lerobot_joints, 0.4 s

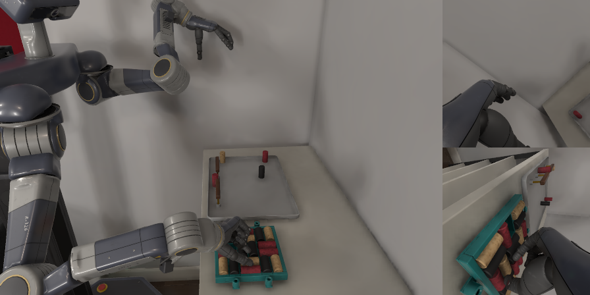R joints 76 47 -75 93 80 -62 -107, 540 -284 903, 71 -7 -70, 1 100 -9, 15, tips 15 26 124, 15 68 126, 6 43 71, -10 39 62, -22 40 56. L joints -22 105 43 98 -54 -115 -64, 489 303 1288, 31 8 -95, -95 12 -30, 96, tips 15 12 123, 21 -106 124, 4 -106 125, -13 -107 122, -28 -104 102. Torso joints 578. Base. Camera 464 -827 1471, 3 89 -45, 100 -5 -2
{"right_j1.pos": 75.8, "right_j2.pos": 47.0, "right_j3.pos": -74.6, "right_j4.pos": 92.5, "right_j5.pos": 80.0, "right_j6.pos": -62.1, "right_j7.pos": -106.6, "right_grip.pos": 15, "right_thumb_x.pos": 15.1, "right_thumb_y.pos": 25.9, "right_thumb_z.pos": 124.4, "right_index_x.pos": 15.3, "right_index_y.pos": 68.0, "right_index_z.pos": 125.7, "right_middle_x.pos": 6.2, "right_middle_y.pos": 43.4, "right_middle_z.pos": 70.5, "right_ring_x.pos": -9.7, "right_ring_y.pos": 39.4, "right_ring_z.pos": 61.8, "right_little_x.pos": -21.8, "right_little_y.pos": 40.0, "right_little_z.pos": 55.9, "left_j1.pos": -22.1, "left_j2.pos": 104.6, "left_j3.pos": 43.0, "left_j4.pos": 98.2, "left_j5.pos": -53.7, "left_j6.pos": -115.1, "left_j7.pos": -63.7, "left_grip.pos": 100, "left_thumb_x.pos": 15.1, "left_thumb_y.pos": 12.0, "left_thumb_z.pos": 123.1, "left_index_x.pos": 21.1, "left_index_y.pos": -105.7, "left_index_z.pos": 124.2, "left_middle_x.pos": 4.0, "left_middle_y.pos": -106.2, "left_middle_z.pos": 125.3, "left_ring_x.pos": -12.5, "left_ring_y.pos": -106.9, "left_ring_z.pos": 121.5, "left_little_x.pos": -28.1, "left_little_y.pos": -104.4, "left_little_z.pos": 102.2, "t1.pos": 577.8, "forward.pos": 0.0, "left.pos": 0.0, "turn_left.pos": 0.0}

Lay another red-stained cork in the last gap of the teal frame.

{"right_j1.pos": 71.5, "right_j2.pos": 52.3, "right_j3.pos": -72.7, "right_j4.pos": 96.6, "right_j5.pos": 79.4, "right_j6.pos": -64.9, "right_j7.pos": -91.0, "right_grip.pos": 16, "right_thumb_x.pos": 15.2, "right_thumb_y.pos": 25.5, "right_thumb_z.pos": 124.4, "right_index_x.pos": 15.2, "right_index_y.pos": 67.9, "right_index_z.pos": 125.6, "right_middle_x.pos": 6.4, "right_middle_y.pos": 43.8, "right_middle_z.pos": 73.8, "right_ring_x.pos": -9.9, "right_ring_y.pos": 39.3, "right_ring_z.pos": 65.0, "right_little_x.pos": -21.4, "right_little_y.pos": 39.3, "right_little_z.pos": 59.7, "left_j1.pos": -22.1, "left_j2.pos": 104.6, "left_j3.pos": 43.0, "left_j4.pos": 98.3, "left_j5.pos": -53.6, "left_j6.pos": -115.1, "left_j7.pos": -63.7, "left_grip.pos": 100, "left_thumb_x.pos": 15.1, "left_thumb_y.pos": 12.0, "left_thumb_z.pos": 123.1, "left_index_x.pos": 21.1, "left_index_y.pos": -105.7, "left_index_z.pos": 124.2, "left_middle_x.pos": 4.0, "left_middle_y.pos": -106.2, "left_middle_z.pos": 125.3, "left_ring_x.pos": -12.5, "left_ring_y.pos": -106.9, "left_ring_z.pos": 121.5, "left_little_x.pos": -28.1, "left_little_y.pos": -104.4, "left_little_z.pos": 102.2, "t1.pos": 578.3, "forward.pos": -0.2, "left.pos": 0.1, "turn_left.pos": 0.0}
